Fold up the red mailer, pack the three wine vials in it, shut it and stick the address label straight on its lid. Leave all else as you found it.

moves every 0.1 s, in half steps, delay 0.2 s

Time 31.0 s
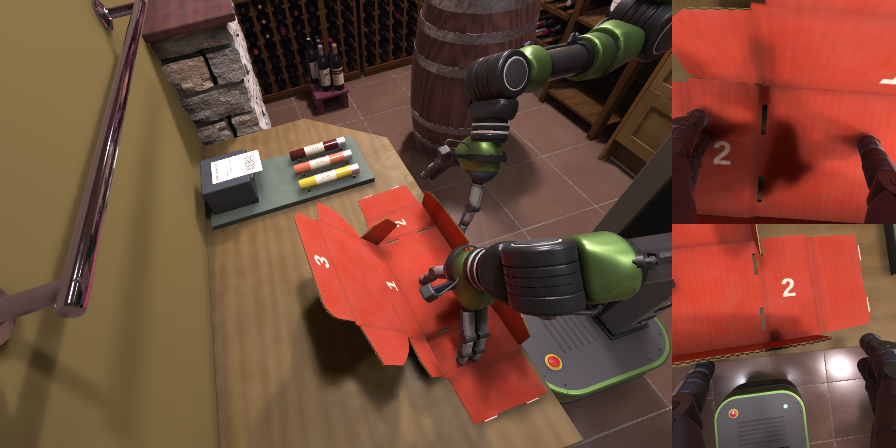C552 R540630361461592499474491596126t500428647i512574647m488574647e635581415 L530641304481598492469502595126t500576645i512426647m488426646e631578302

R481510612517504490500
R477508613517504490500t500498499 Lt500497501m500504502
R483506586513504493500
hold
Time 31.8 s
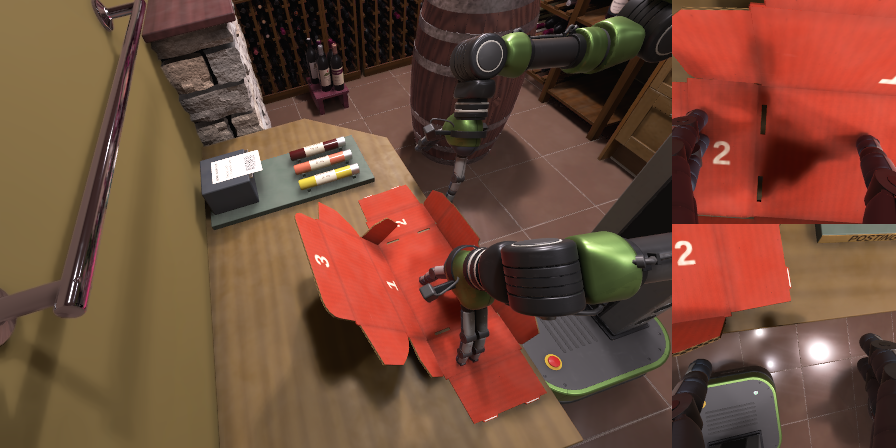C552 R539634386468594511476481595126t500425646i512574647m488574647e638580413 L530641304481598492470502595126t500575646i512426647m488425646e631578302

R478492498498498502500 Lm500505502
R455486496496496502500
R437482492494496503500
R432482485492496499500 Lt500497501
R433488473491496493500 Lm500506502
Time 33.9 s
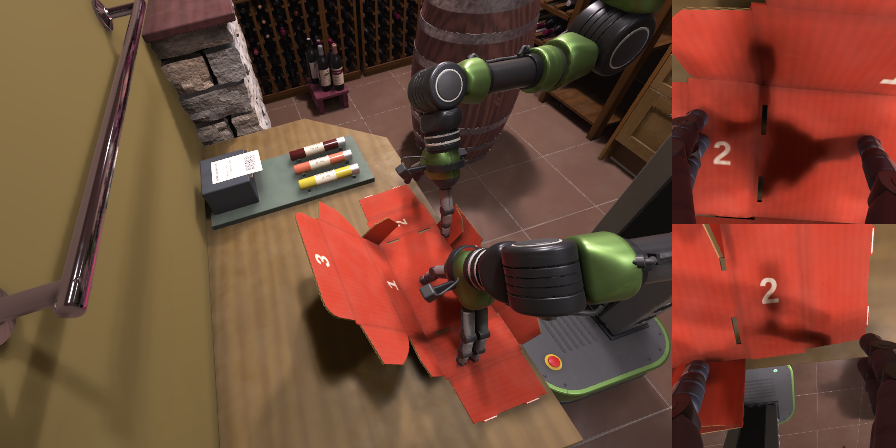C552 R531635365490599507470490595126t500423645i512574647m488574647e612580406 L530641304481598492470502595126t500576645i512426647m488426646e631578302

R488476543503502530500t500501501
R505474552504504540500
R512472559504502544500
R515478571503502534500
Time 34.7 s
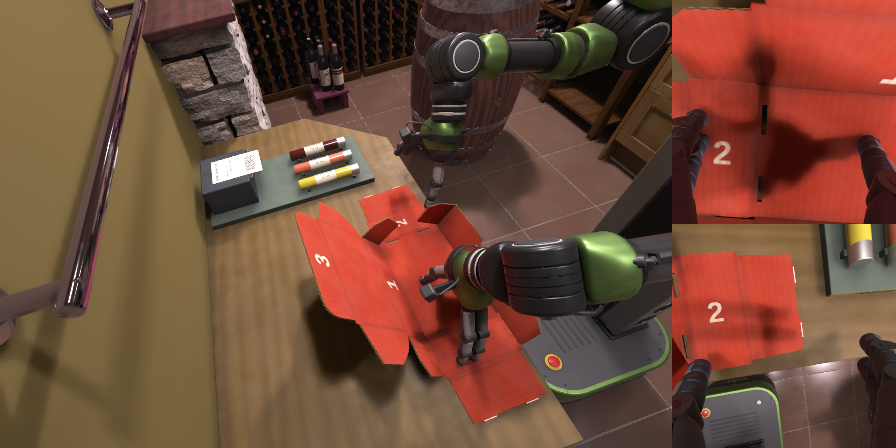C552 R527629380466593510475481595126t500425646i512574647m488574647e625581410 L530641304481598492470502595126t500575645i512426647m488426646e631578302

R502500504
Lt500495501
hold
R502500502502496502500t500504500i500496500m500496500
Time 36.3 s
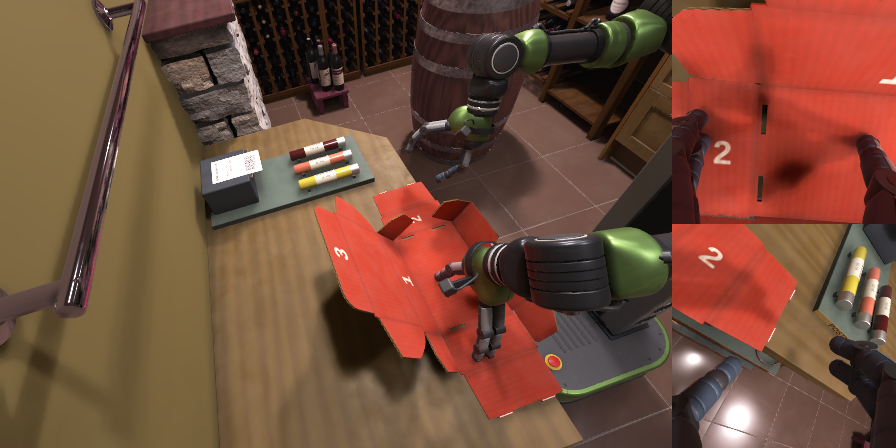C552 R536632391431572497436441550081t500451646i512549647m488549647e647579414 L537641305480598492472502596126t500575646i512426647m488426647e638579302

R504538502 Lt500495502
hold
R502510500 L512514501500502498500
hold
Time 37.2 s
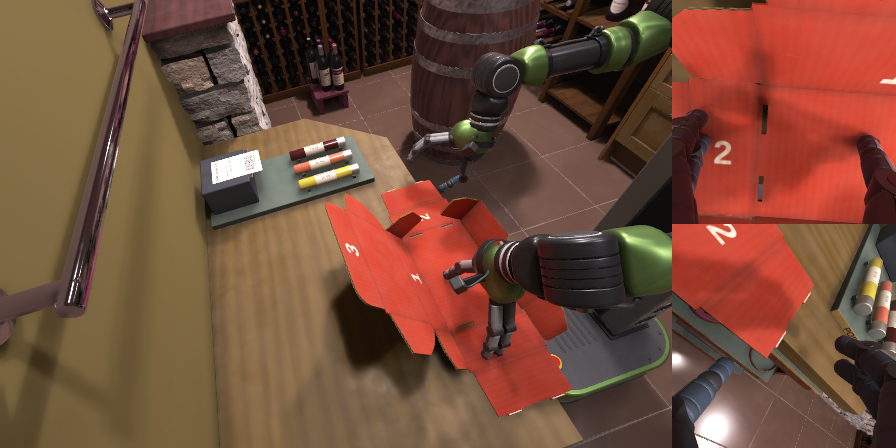C552 R537640391428569493435435540089t500446645i512553647m488553647e651578414 L540641306480598492473502596126t500575646i512426647m488426647e642580303

R461512488
R458510486
R467500489
R477486494498500498500 L510514499
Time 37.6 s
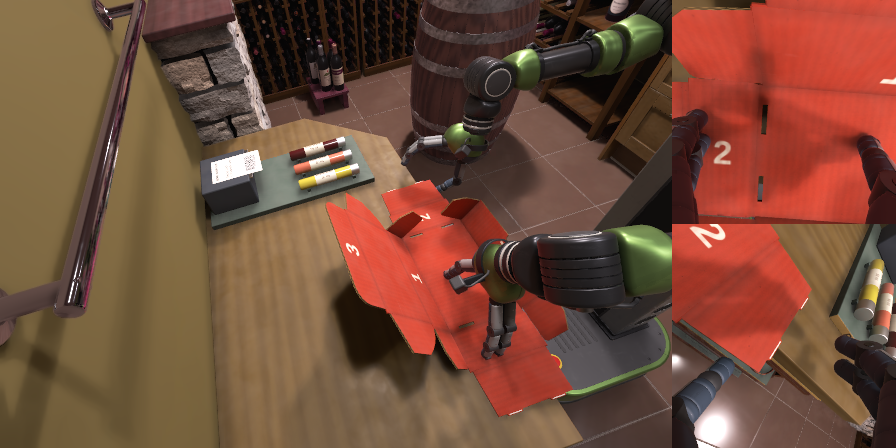C552 R533641390428569494435435541089t500446645i512553647m488553647e647579414 L541641306481598492473502596126t500575645i512426647m488426647e642580303

R485472508484506485500
R488460521469514471500 Lt500495503
R488450523456518458500 Lm500508502
R490444517449518453500 Lt500494503
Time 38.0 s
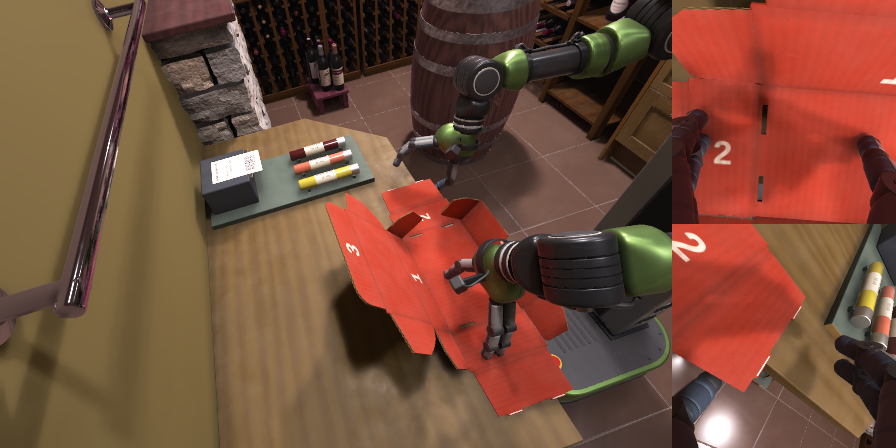C552 R529639390430571492434440544089t500446645i512553647m488553647e642580413 L541641306481598492473502596126t500575645i512426647m488426647e642580303

R494440503447520451500
R499440488445520451500
R503444470445520451500
R508448455447522453500 Lm500508503
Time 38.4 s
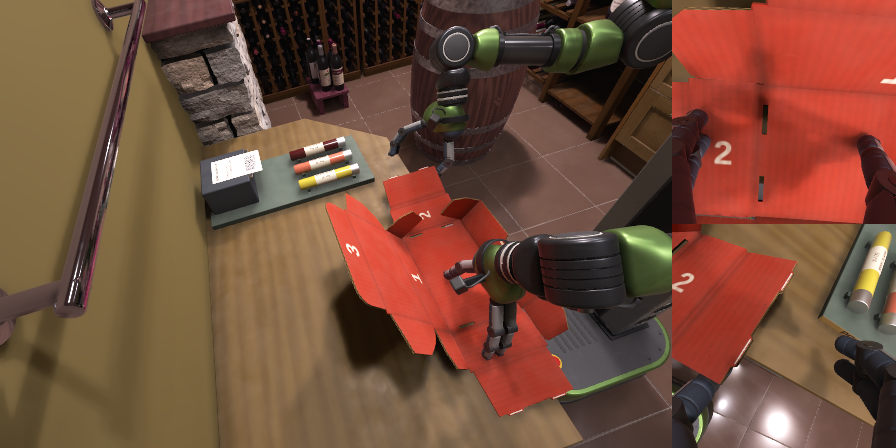C552 R528632392447582478428471564090t500445645i512553647m488553647e632581410 L541641306480598492473502596126t500576645i512426647m488426646e642580303

R512452440456526458500
R519456428468532463500t500501501
R528460417485542475500t500501501
R537462410503550486500 Lt500494502
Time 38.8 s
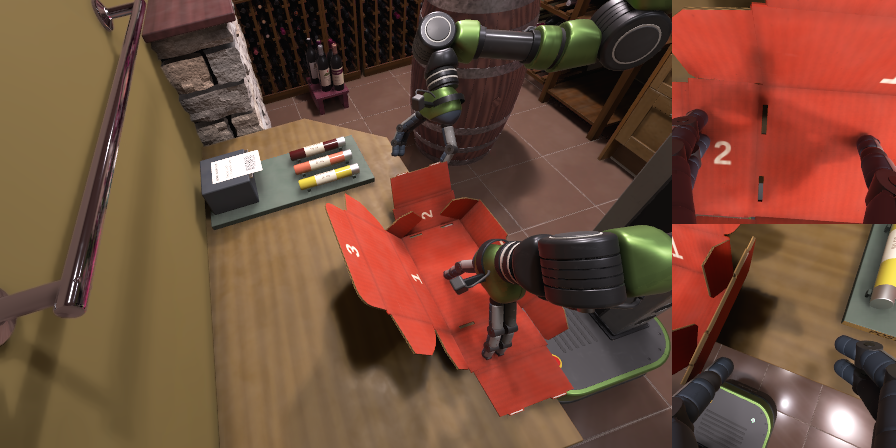C552 R529624385463584461435507576089t500446645i512553647m488553647e624581411 L541641306480598492473502596126t500575646i512426647m488426646e642580303

R543468407514552497500
R543474411518548502500 Lm500508504
R540484418519538506500 L508514499
R533490432517530508500t500498499
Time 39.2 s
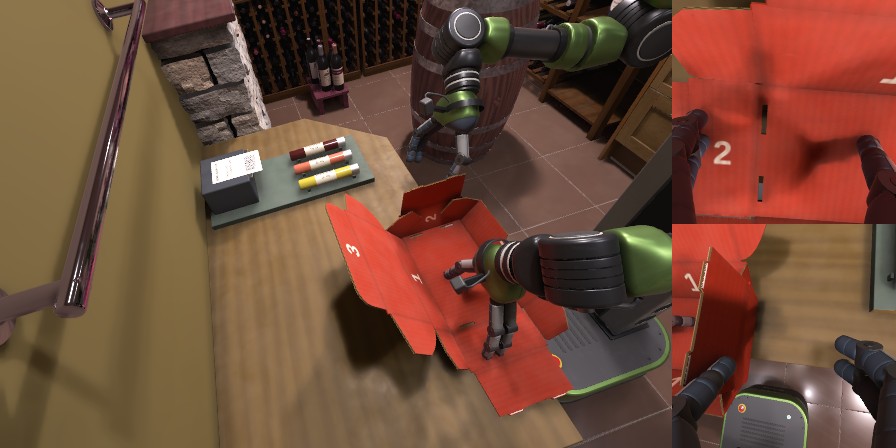C552 R534619371461588471457510590088t500448646i512553647m488553647e632581411 L541641306480598492473502596126t500575645i512426647m488426646e642580303

R516486478
R497478528505510508500t500497499
R483478568t500496499
R475484587500500504500
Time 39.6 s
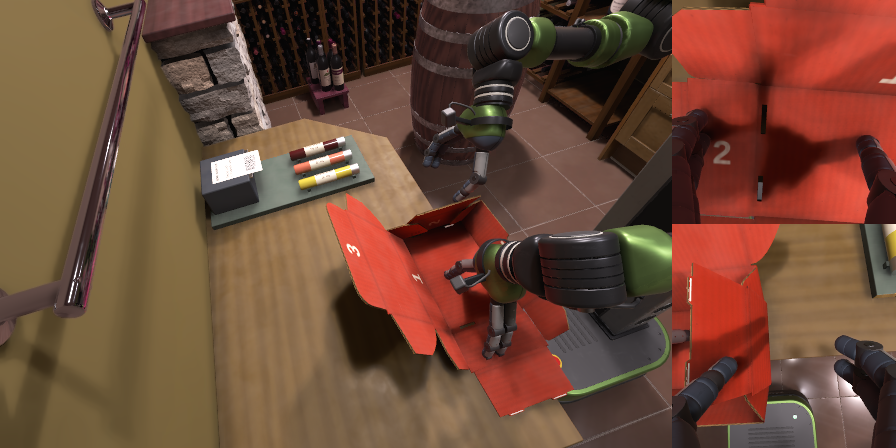C552 R538616363455588486471501596087t500448646i512553647m488553647e639580415 L541641306481598492473502596126t500575645i512426647m488426647e642580303

R473490595500500504500t500497500 Lm500508502
R471492595500500504500t500498500
R476482583t500499500
R484468556t500501500 L506512499
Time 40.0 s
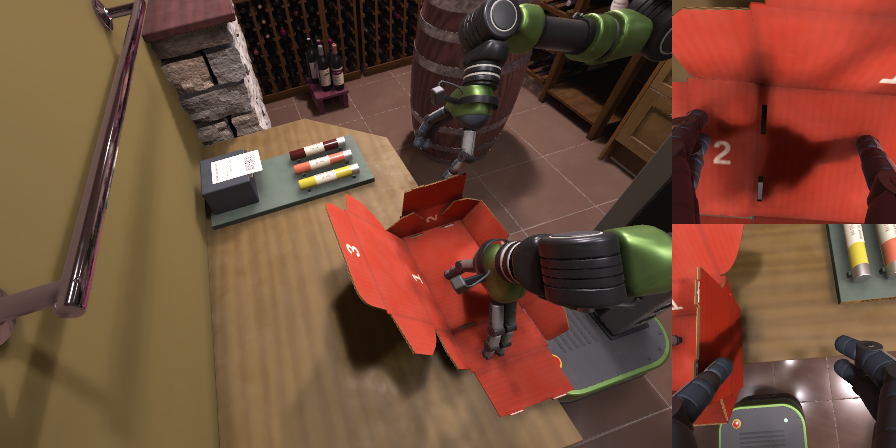C552 R534614376453587486472500596091t500445645i512553647m488553647e640580413 L541641306481598492473502596126t500575645i512426647m488426647e642580303

R498468496 L506496499m500509503
R509478435502500498500t500501500 L508478495498500500500
R519488388 L515464472494498499500
R523492365 L523458445492498499500t500497502m500502501
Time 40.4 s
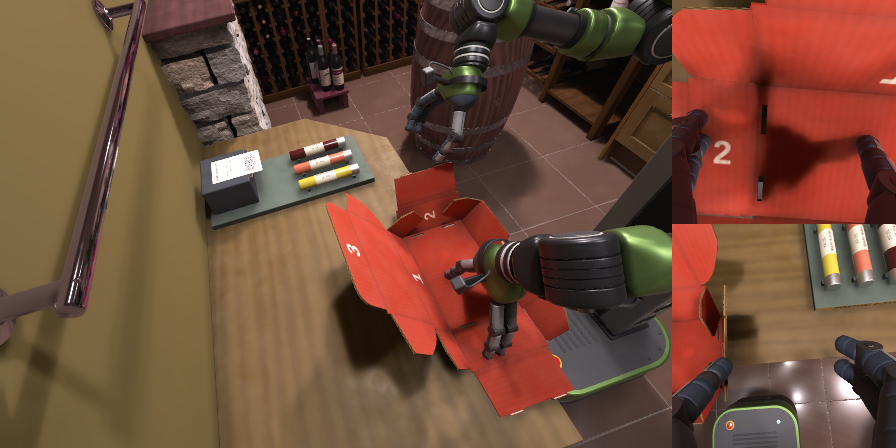C552 R532610383452587486472500596090t500445645i512553647m488553647e638580411 L541640306481598493473502596126t500574646i512426647m488428647e642580303

R526496359500500496500 L531458425490496499500t500503499m500495498
R526504357501502494500 L534462416490496497500t500505498m500493498
R522526363501510492500 L531462412488496497500m500494498
R517548370503518490500 L525464411487496495500
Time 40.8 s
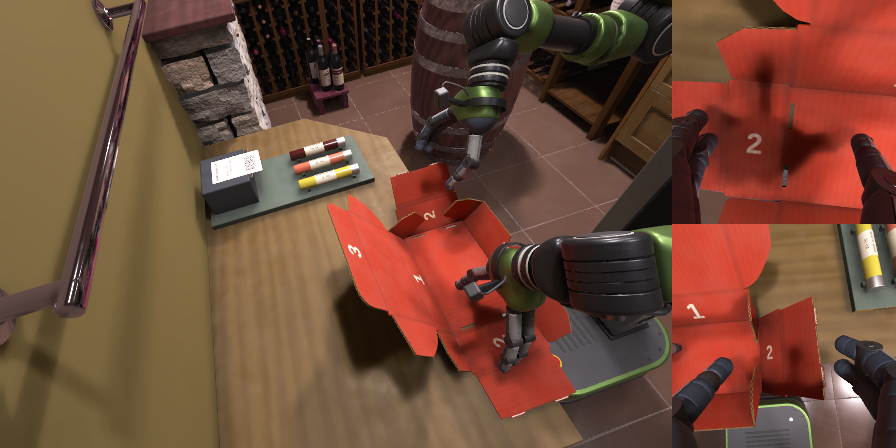C552 R534609363454588487473499596090t500445645i512553647m488553647e636581413 L544634298482598489472506596126t500572647i512426647m488431648e644580302

R510574382507524485500 L515462410487496495500
R505592395506528483500 L503462409489496495500
R504600419507526485500 L489462409491498495500
R502600443505520487500 L477464410493498495500
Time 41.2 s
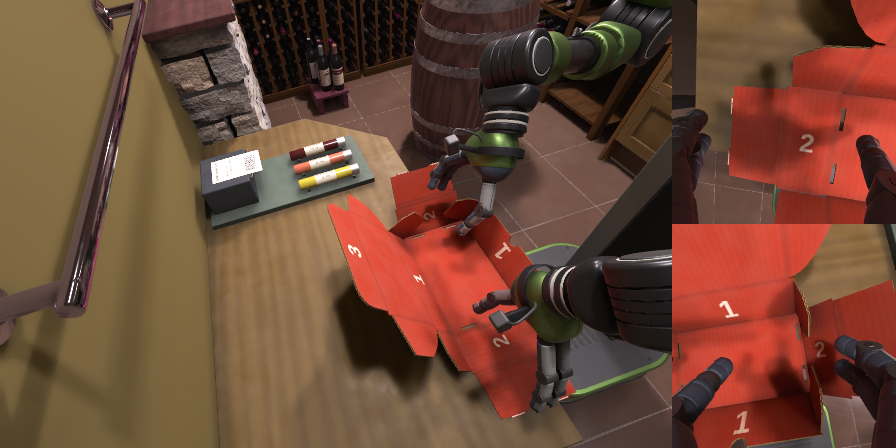C552 R536617343459591494482498598090t500445645i512553647m488553647e628581412 L548629284484597482470513595126t500575646i512426647m488427647e645580301

R503594470 L469464411493498495500
R503586488500506496500 L465464413493498495500
R504566498 L456468422493498495500
R502548502 L443474433493498495500
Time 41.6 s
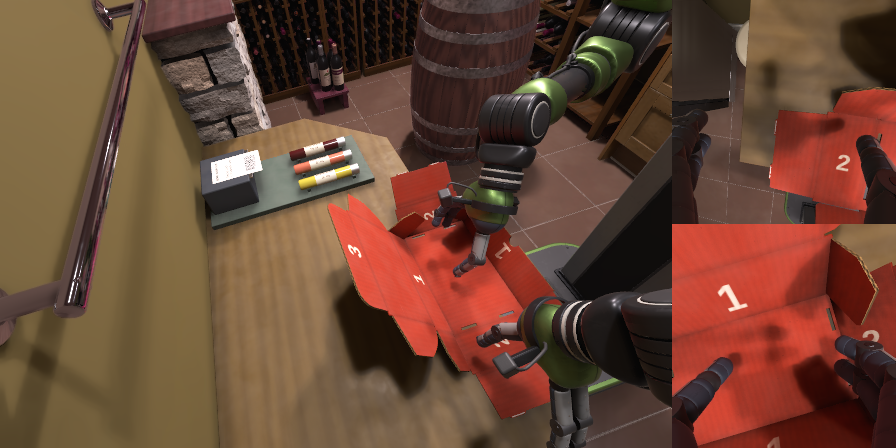C552 R537633334465594501492496600090t500445645i512553647m488553647e621581407 L544623269487597479470517594126t500575646i512426647m488426647e637579297

R502534502 L427486451
R500524502 L419496470
R502522504500500500500 L436500486
L461500496
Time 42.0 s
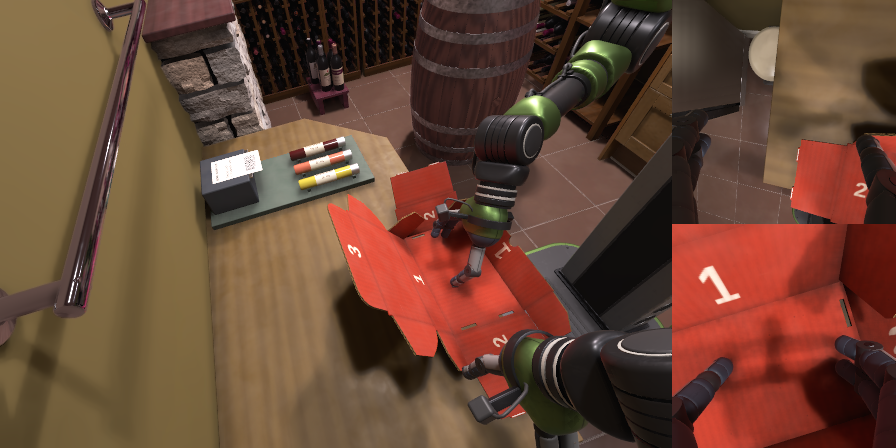C552 R537640333465594501493496600091t500445645i512553647m488554646e621581406 L535620259490596476469520593126t500575646i512426647m488426647e626575291

Rm500498501
Rt500500501m500497501 L494500501
hold
hold
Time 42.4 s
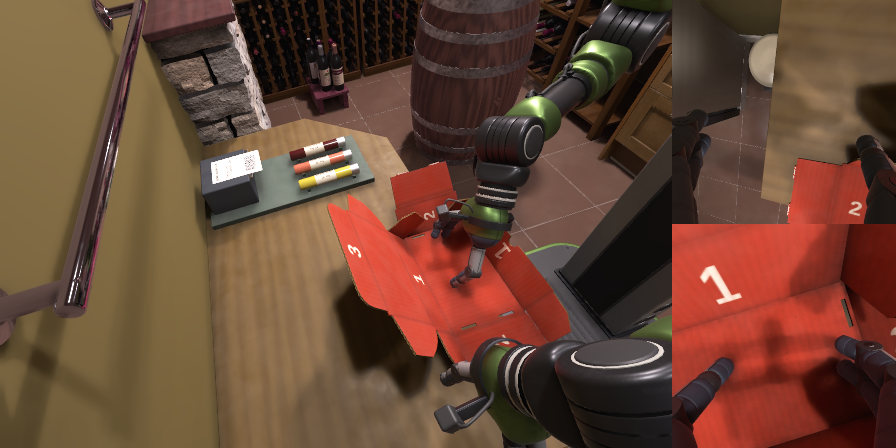C552 R537640333464593501493496600090t500446645i512553647m488555646e621581406 L528620258490596475469521593126t500575646i512426647m488426647e618571288

Rm500496502 L499524508500502500500
L498548518
L501568532
Rm500495502 L508570539
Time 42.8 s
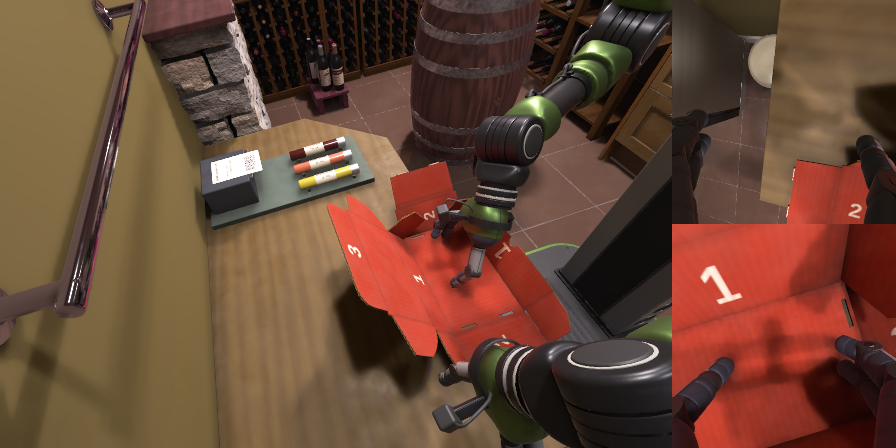C552 R537640333465593501493497600090t500446645i512553647m488555646e621581406 L528622258490596475469521593126t500575646i512426647m488426647e618571288

L528550539500500504500
R503522506m500494502 L550522535501500510500
L566500532501502514500
L572492533504502516500
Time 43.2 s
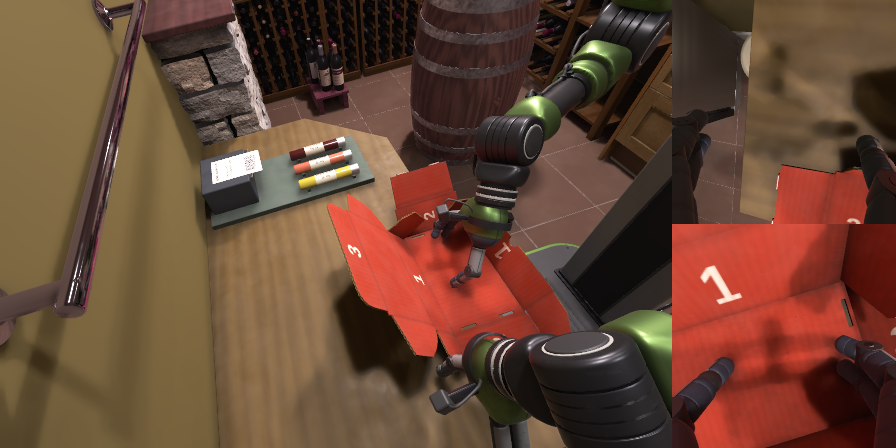C552 R537640333465594501493497600090t500446646i512553647m488555646e620581406 L530631264489596475470520593126t500575646i512426647m488426647e621573291

L572494537506504516500
Rm500493502 L569502543508504515500
Rt500499500 L556510553508504515500t500502499
Rm500492502 L538514562505504514500t500502499
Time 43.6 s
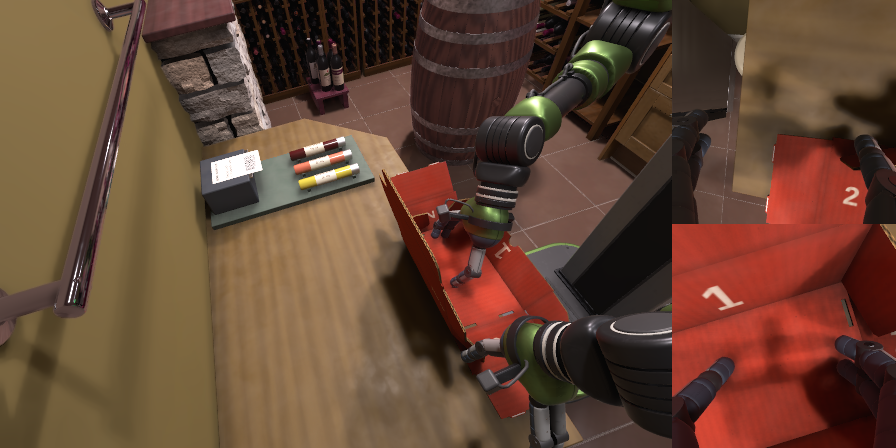C552 R537640333464593501493496600090t500446646i512553647m488555646e620581406 L541630269480596478469515594126t500574646i512426647m488426647e635578296

L515516569t500502499
L493514569
Rm500492502 L470512565t500502499
L456512559
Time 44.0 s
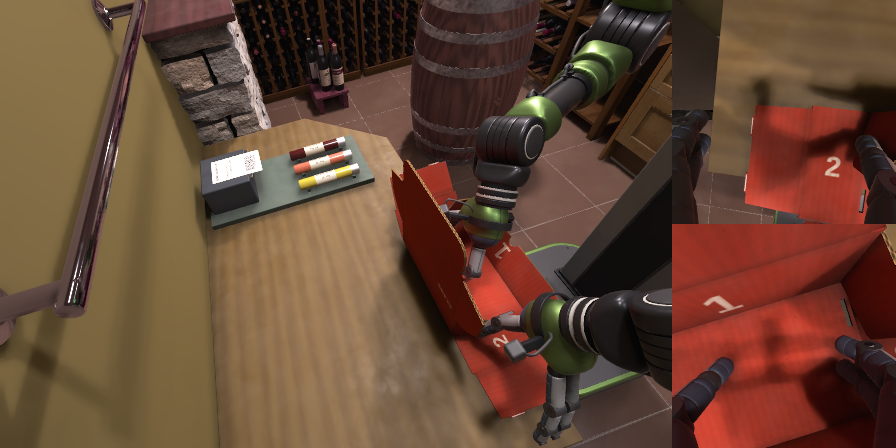C552 R537640333464593501493496600090t500446645i512553647m488554646e620581406 L546632278474595481470510595126t500574646i512426647m488426647e647581301

Rm500491502 L450512547t500503499
L451514533
L464512520
Rt500500501m500491502 L479508508
